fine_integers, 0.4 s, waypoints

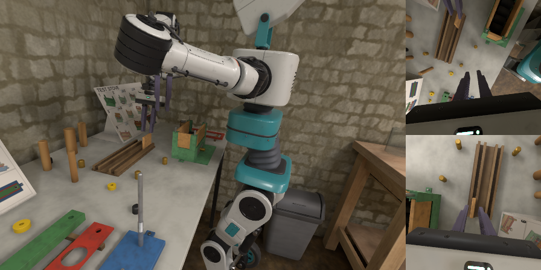R 510 120 105, -5 20 -98, 98 21 0, 30. L 320 265 271, 0 0 -100, -74 -67 0, 22. Base. Camera -88 821 430, 38 -86 -34, -90 -43 10
51041,12016,10476,-18624,-23134,-1948,3025,32039,26527,27091,28715,-12726,44,2182,0,0,0

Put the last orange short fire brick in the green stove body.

50896,12122,6085,-18910,-22916,-1981,3025,32035,26526,27091,28720,-12705,49,2182,0,8,-1
